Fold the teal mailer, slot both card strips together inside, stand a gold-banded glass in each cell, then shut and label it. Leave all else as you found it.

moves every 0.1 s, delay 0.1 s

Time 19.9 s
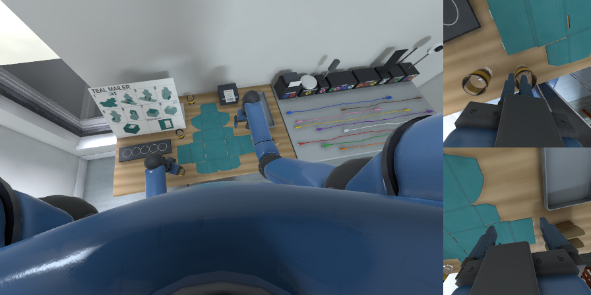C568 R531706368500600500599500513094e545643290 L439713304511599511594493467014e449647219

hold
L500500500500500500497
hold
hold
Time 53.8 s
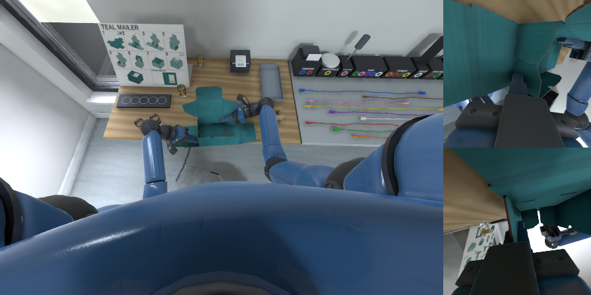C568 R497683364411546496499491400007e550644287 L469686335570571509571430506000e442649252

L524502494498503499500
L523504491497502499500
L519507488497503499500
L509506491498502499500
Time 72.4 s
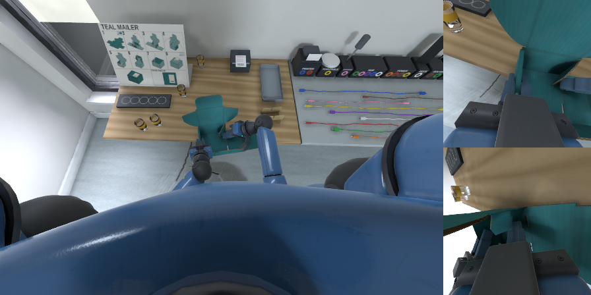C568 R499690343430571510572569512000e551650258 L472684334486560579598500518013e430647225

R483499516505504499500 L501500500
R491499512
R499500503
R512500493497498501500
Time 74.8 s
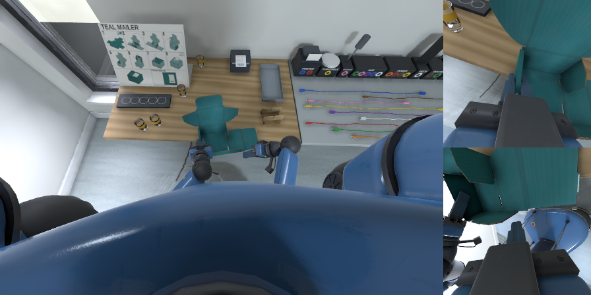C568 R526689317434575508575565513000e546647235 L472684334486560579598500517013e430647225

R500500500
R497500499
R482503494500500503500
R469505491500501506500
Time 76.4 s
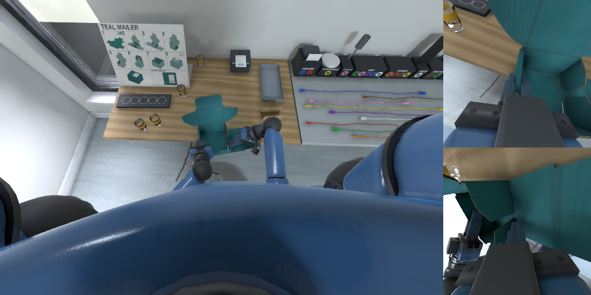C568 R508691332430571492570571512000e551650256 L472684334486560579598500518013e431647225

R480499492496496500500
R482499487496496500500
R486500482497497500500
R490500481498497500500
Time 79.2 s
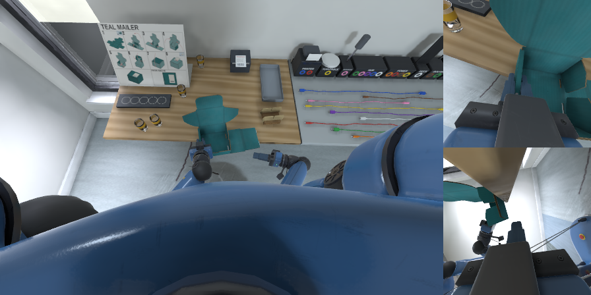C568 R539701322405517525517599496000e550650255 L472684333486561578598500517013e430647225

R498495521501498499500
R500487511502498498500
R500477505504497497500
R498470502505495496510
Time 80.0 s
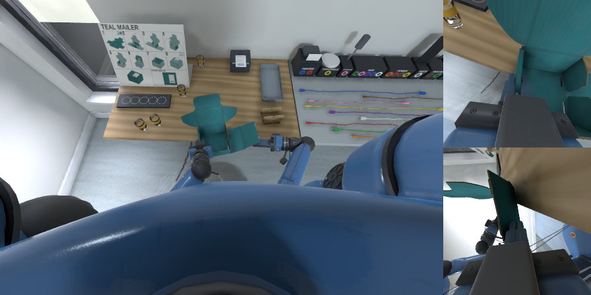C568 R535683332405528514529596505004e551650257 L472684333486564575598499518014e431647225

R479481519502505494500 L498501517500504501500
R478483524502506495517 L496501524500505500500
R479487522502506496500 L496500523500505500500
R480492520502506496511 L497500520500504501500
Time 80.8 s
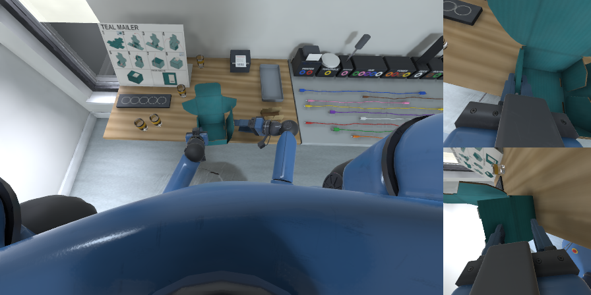C568 R514672350415542531545589504058e550650254 L469684350494564576600500508013e439649232

R474497526502509493500 L497500524500504500500
R476500526503509492503 L496500527500505500500
R476502528503509491500 L496500529500505500500
R475504528503509490513 L496500527500505500500
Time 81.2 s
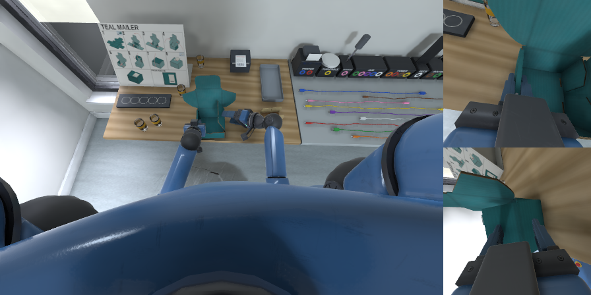C568 R503672362425550543556583500063e551650256 L467684362499565576600500501013e443650239

R480515518503506488500 L498500517
R486526507502503485500
R492525501500501483497
R496517499500501483493
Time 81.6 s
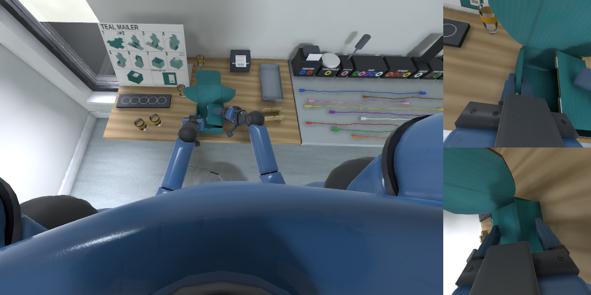C568 R495679368440562551571570499076e550649261 L466684368502565576600500498014e445650245

R498513500499500484500
R499510500499500484493
R499509500499500483493
R500508500499500483493
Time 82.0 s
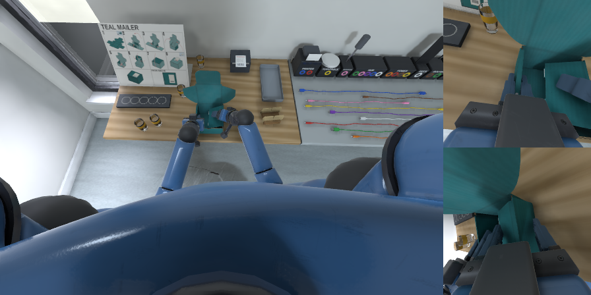C568 R495684368458575551587549498063e548649264 L466684368502565576600500498013e445650246

R502508500499500483493
R502508500499499484493
R503507500499499484493
R504507500499500483493
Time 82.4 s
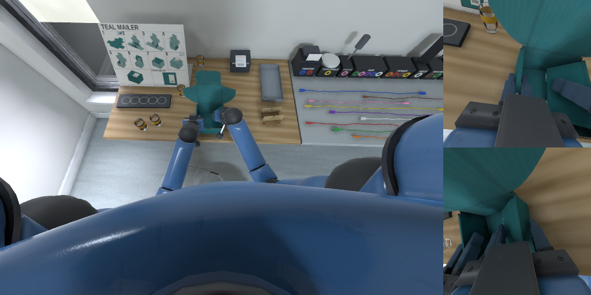C568 R495686368479583551597526498049e545649268 L466684368502565576600500498013e445650246

R505506499498500483493
R507505499499500483493
R510503500499500484493
R512501500499500485493
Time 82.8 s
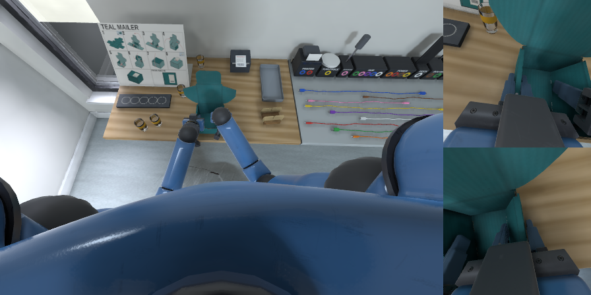C568 R498688368501587550600500498035e541648272 L466684367502565576600500498013e445650245

R510499500500500490493
R508498499500500496493
R507500499500501498493 L498500500500500501500
R505501500500501498493
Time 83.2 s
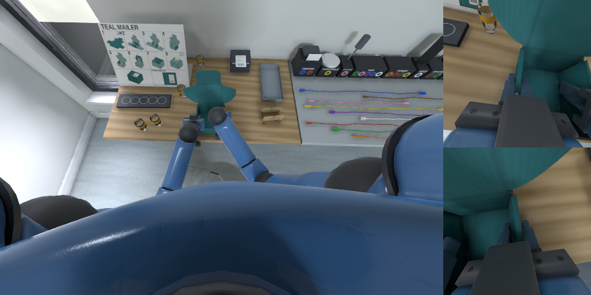C568 R501688368511586550599489498024e539647273 L467684368502565576600499498013e445650245

R503501500499500499493
R502501500499500499493
R501501500500500499493
hold
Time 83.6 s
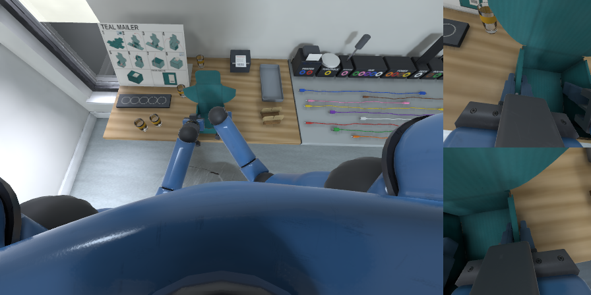C568 R501688368511586550599488498016e539647273 L466684368502565576600500498013e445650246

hold
R502502500500501498494
hold
hold
R503509499500500498500
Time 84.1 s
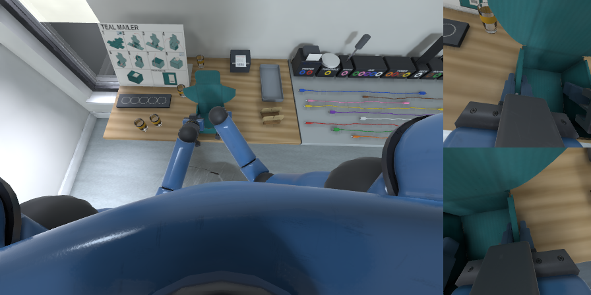C568 R501688368510586550599489498015e539647273 L466684368502565576600499498013e445650246

R504515499500500498510 L499500499
R505514499500501497503
R505514499
R505517500
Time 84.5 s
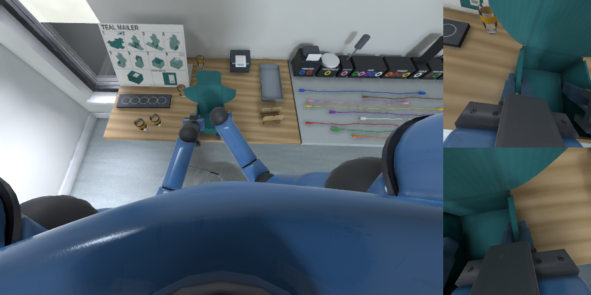C568 R501689369508586550600491499015e540647274 L466684368501564576600500498013e445650246

R504518501
R502514501
R504517501
R504517501501501497500
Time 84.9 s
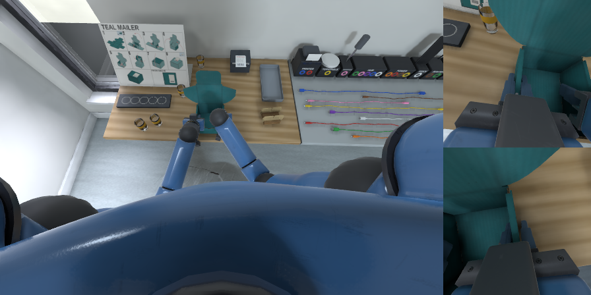C568 R501691369509587549599490499019e540647274 L466684368501565576600500498013e445650247

R504516501501501497505 L500500501500501500510
R501510501501501500500 L501500501501501500500
R498504502502502504500 L502501502
R496497502503502506500 L502504501495500500500
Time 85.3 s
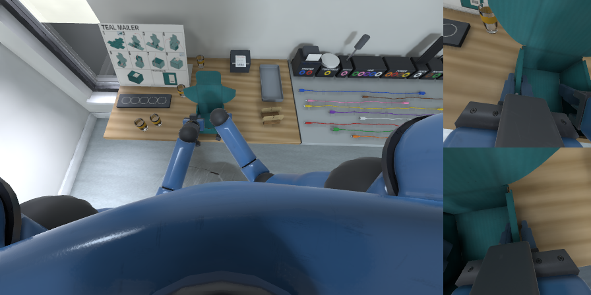C568 R501692368508587548600491499024e540647274 L466684368501564577600500498022e445650246

R495489501503501506500 L501505499488500500500
R497473495505500504500 L501505500485500500500
R501459488507500501500 L501506502485500501496
R502455483506500500500 L501506503484501501500
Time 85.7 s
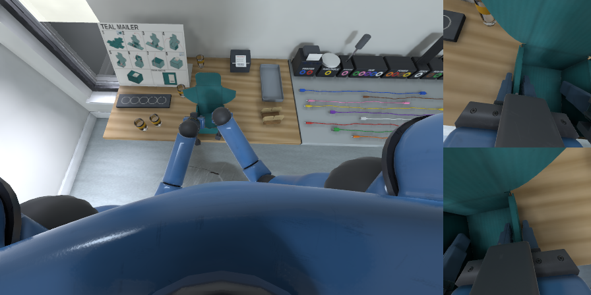C568 R499685367502586551600499498024e541648270 L467686367502575567600500498023e446649251

R500458483505500500500 L502505503485500500500
R500476490 L501503503491500500500
R500493497 L500501501
L500500500499500500500
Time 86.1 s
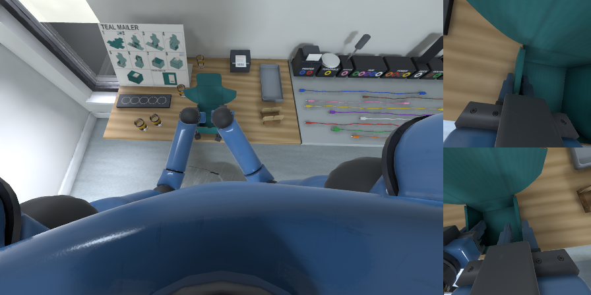C568 R500669361502582557600499498024e543649267 L468688369501586551600500497019e449647262

hold
hold
hold
hold
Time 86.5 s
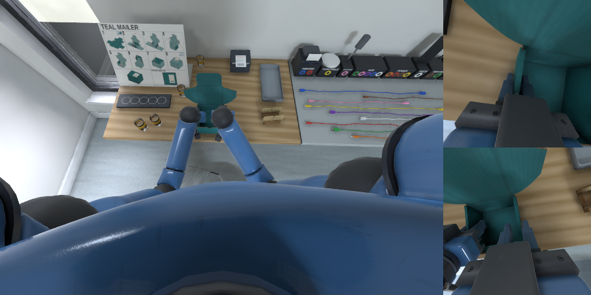C568 R500669360502582557600499498024e543649267 L468688369501587550600500497019e449647262

R505498503496508509500 L498505500500500503500
R511497506491517518500 L496509500500500505500
R514496507489520521500 L497510501500500505500
R514497507490520521500 L497510501500500505500
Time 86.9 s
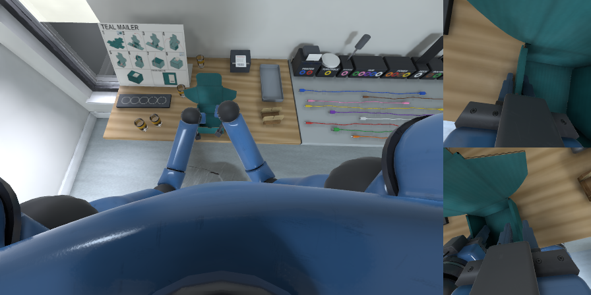C568 R503668362496587550597516481024e543648269 L467691369497587550600505497019e449647262

R515497508490520520500 L496513500500500505500
R517498509489519520500 L495516500501500505500
R519499511487519520500 L496516500
R520499513486518520500 L497515500500500501504
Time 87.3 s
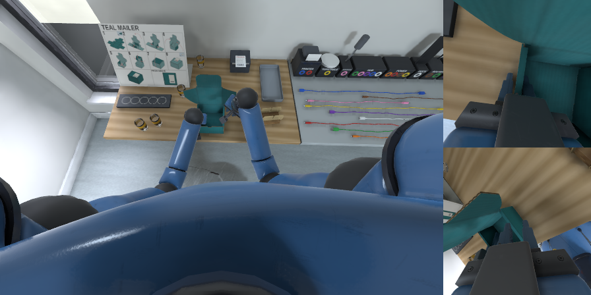C568 R510667366481590538577538449024e544648275 L465692370492586550599511497020e449647265

R521500513486518520500 L500510501501499498500
R523500513486518519500 L503503501502499495500
R524499513485517519500 L505496501502500493500
R525499512485517520500 L505488500503500493500
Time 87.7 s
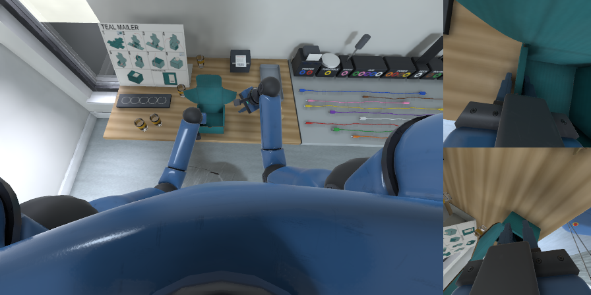C568 R520667371462589526546543422024e548646281 L467691369497587548600505497024e450647263

R525499511483515520500 L502472494505500496500
R524499509481513519500 L498459487506500498500
R524499509481513519500 L497456483506500499500
R523499509481513519500 L498457483506500500500
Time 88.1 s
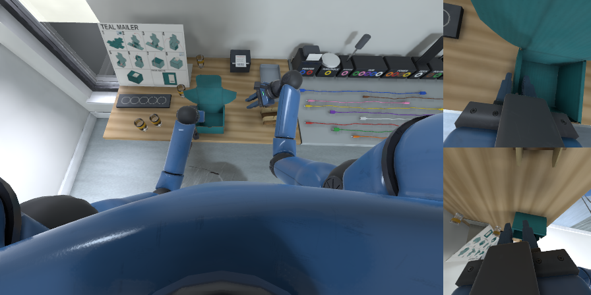C568 R531666376440579513515527405024e555643291 L467678365502584554600500497024e448648259

R523499510481512519500 L502462489505503500500
R522499510482511518500 L505468495505507499500
R514499506489507511500 L508471497506510499500
L511474496507510499500
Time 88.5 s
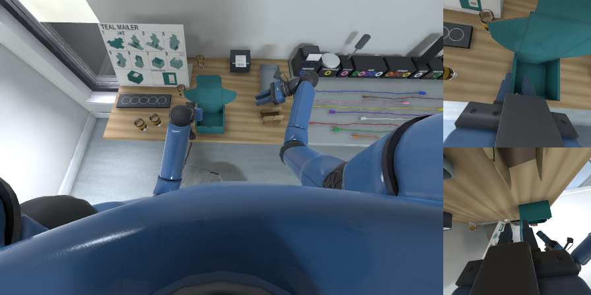C568 R541666380422562505494501400024e563638300 L468662361507579561599499490024e447649254

R500500499 L512480498506509499500
L514487501505508499500
L519494505505507499500
L522499508505506499500
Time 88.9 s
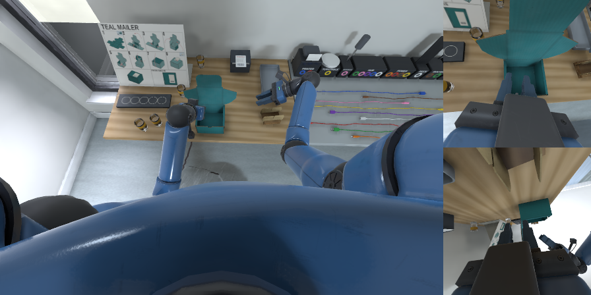C568 R542666380422562506493500400024e565637301 L475654361516573566597500477024e447649254

L515500505503504500500
hold
hold
hold
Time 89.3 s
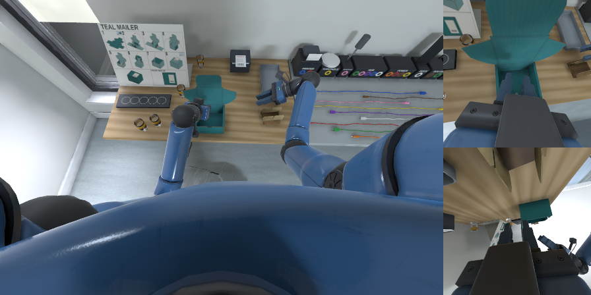C568 R541666380422562506493500400024e564637300 L480654362519571568596501472024e448649254

hold
hold
B499498501
B498492504
B496484507
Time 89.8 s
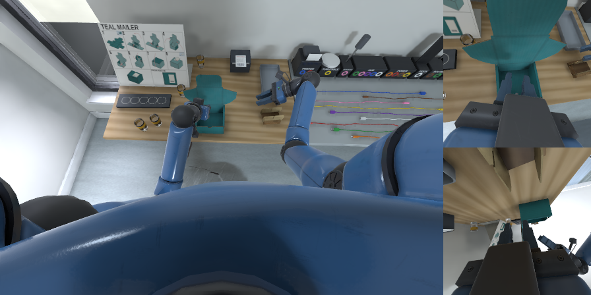C568 R541666380422562506493500400024e564637300 L480654362520571568596500472024e448649254

B494475511
L503499500500500500500 B492468515
B491462518
L502500500 B491457519
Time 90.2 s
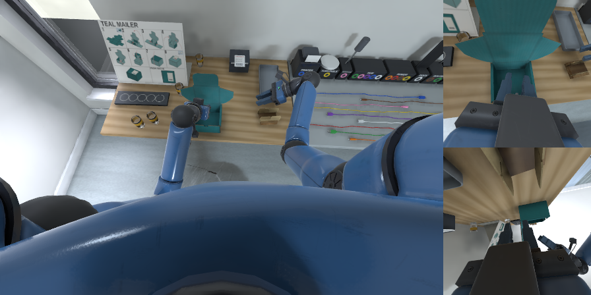C568 R542666380422562506493500400024e565637300 L480654362520571568596500472024e448649254

B490454521
B489453522
B489453523
B490453522
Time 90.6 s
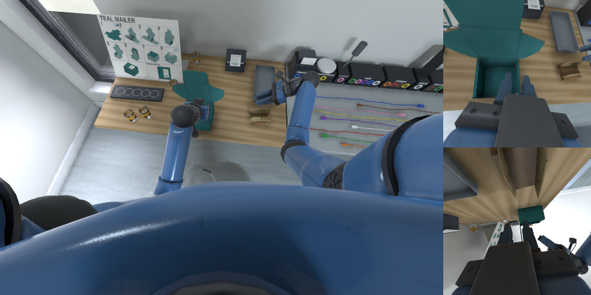C568 R541666380422562506493500400024e564637300 L480654362520571568596500472024e448649254

B491456520
B491461518
B492467516
B494474513
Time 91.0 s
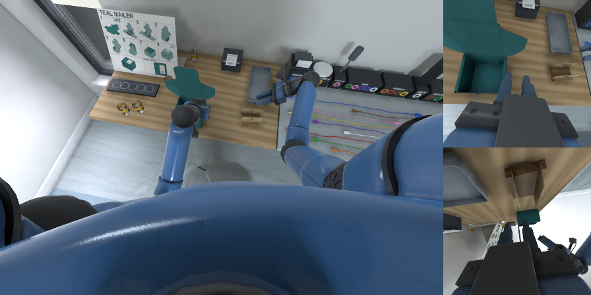C568 R541666380422562506493500400024e563637300 L479654363520571568596500472024e447649254

B496481509
B498490505
hold
hold
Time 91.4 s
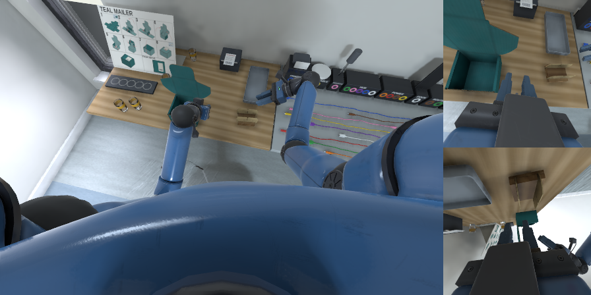C568 R541666380422562506493500400024e563637301 L479654363520571568596500472024e447649254

hold
hold
hold
hold
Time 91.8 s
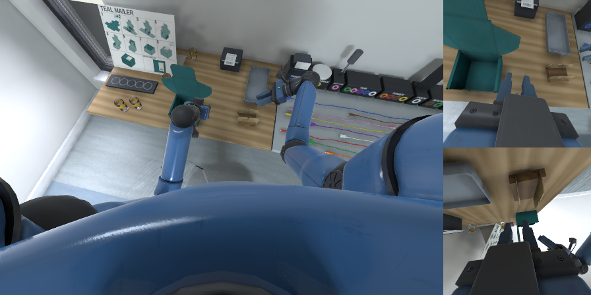C568 R542666380422562506493500400024e565637300 L480654362520571568596500472024e448649254

hold
hold
hold
R498504497 L513505501498511505500
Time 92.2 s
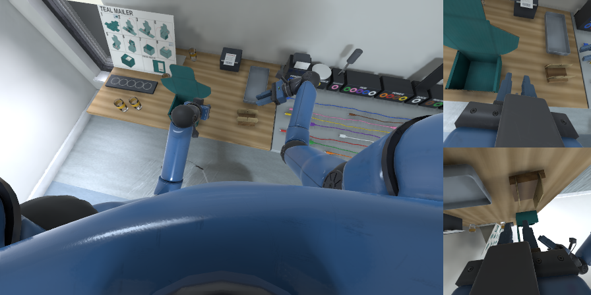C568 R541666380422562506493500400024e564637300 L479654362520571568596500472024e448649254

R498507495 L528510503496522511500
R499506496 L533511505496526513500
R501503498 L534512504496526513500
R504505498 L534513503495526511500
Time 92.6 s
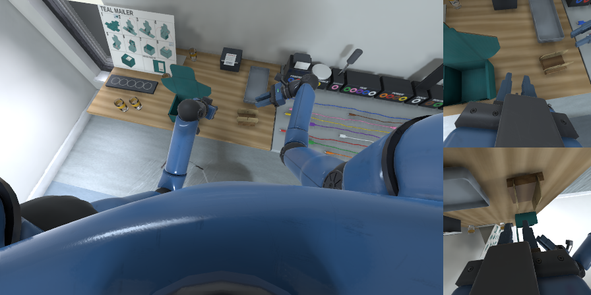C568 R541668378422562506493500400024e564638299 L489658364527577558584510447024e451647261

R507507498 L534512503495527510500
R507509499500501501500 L534512503495527510500
R506509499 L534512503495527509500
R504505499500500500500 L532511503493526508500
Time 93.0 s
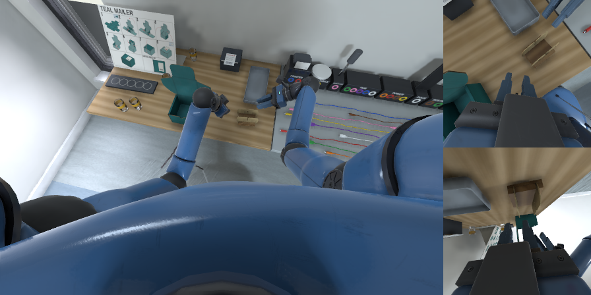C568 R543671378421562506492500400024e565638298 L505664366533586539553517417024e457643274

R501502500 L530511501491526507500
L527510501490526506500
L525509500490525506500
L519506500492520505500
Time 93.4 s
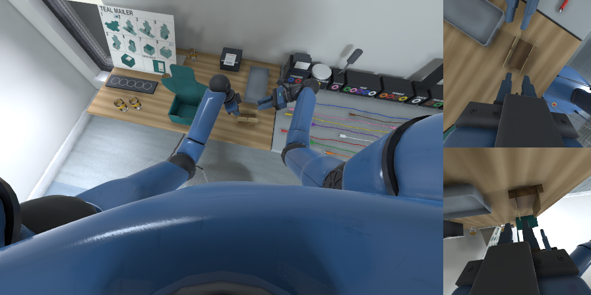C568 R544673378421562506492500400024e565638298 L518669367534593513514509401024e465634288

L511504500495513503500
R500499499 L505502499497506501500
hold
hold
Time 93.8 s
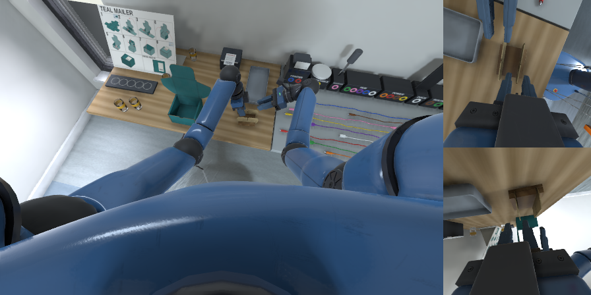C568 R544673378421562506492500400024e565638298 L524671367531595497492500400024e471626297

hold
R497509499 L500510499
R493518497 L500521497501500500500
R491521497 L501524497
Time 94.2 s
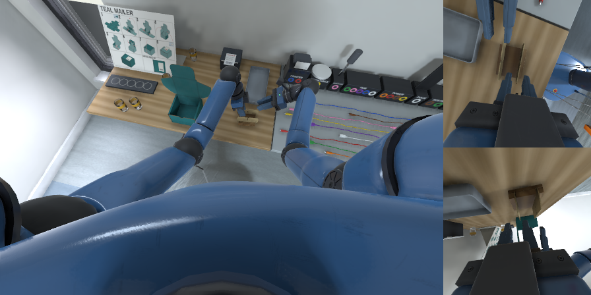C568 R544674378421562506492500400024e565638298 L524673367531595497492500400024e471626297

R492519499 L501522498
R495515500 L501517499
R497510500500501500500 L501511500
L501505500
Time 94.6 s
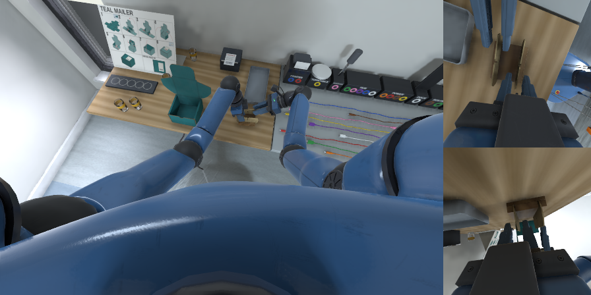C568 R540683377421561506492500400024e563639297 L524683366531595498492500400024e471627295

R500501500
hold
R500499500500500500476 L500499500500500500476
hold
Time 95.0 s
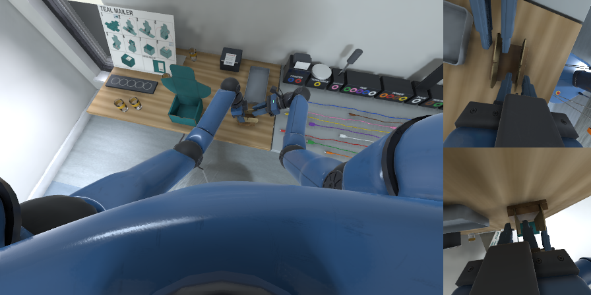C568 R540684377421561506492500400024e563639297 L525684366531595498492501400024e471627295

hold
hold
hold
hold
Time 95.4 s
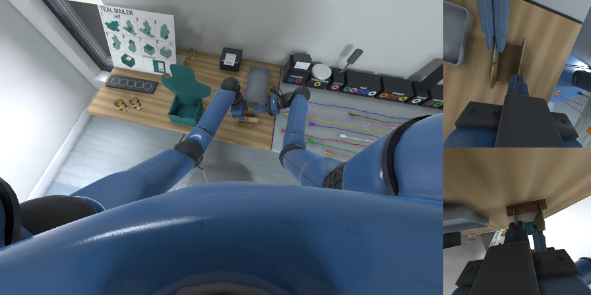C568 R540684377421561506492500400001e563639297 L525684366531595498492500400001e471627295

hold
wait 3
R503479502 L500486500
R505459504501500501500 L500473500
R505458502504499504500 L500468500
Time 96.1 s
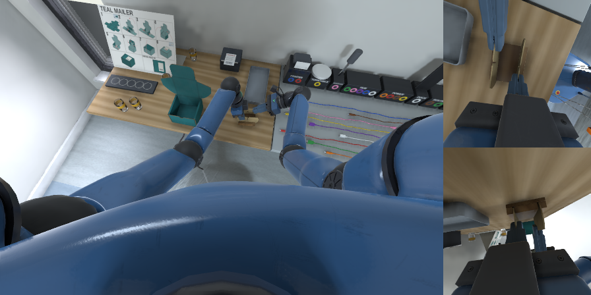C568 R540680377421561506492500400001e563639297 L525682366531595498492500400001e471627295

R504466497507498507500 L498470498500499500500
R503470494509498510500 L493479495500494496500
R503473492510498512500 L486489491500489491500
R502475490511497513500 L482493488500486489500
